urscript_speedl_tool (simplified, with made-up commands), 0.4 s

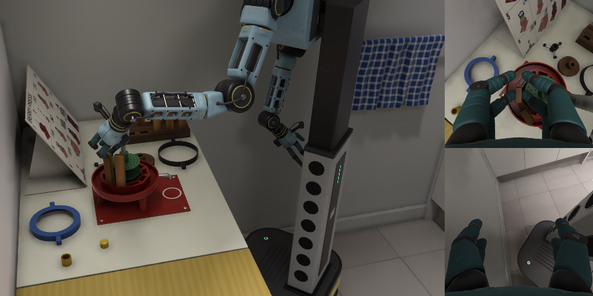R 358 1157 1884, 68 72 16, 10 13 -99, 112, tips 19 -66 131, 19 66 131, -19 66 131, -19 -66 131. L -313 824 1326, -44 82 36, 60 -3 80, 8, tips 19 12 131, 19 -13 131, -19 -12 130, -19 11 130. Base. Camera 1857, 2 52 85, 100 -3 0

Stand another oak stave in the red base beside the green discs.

right: speedl(in_tool([0.000, 0.000, 0.000, 0.00, 0.00, 0.00]), a=5)
right: rq_move(0)
right: set_thumb([0.000, 0.000, 0.000])
right: set_index([0.000, 0.000, 0.000])
right: set_middle([0.000, 0.000, 0.000])
right: set_ring([0.000, 0.000, 0.000])
left: speedl(in_tool([0.019, -0.005, -0.028, 0.00, 0.00, 0.00]), a=5)
left: rq_move(229)
left: set_thumb([0.000, 0.006, 0.002])
left: set_index([0.000, -0.006, 0.000])
left: set_middle([0.000, -0.041, 0.015])
left: set_ring([0.000, 0.042, 0.016])
set_base([0.000, 0.000, 0.000])
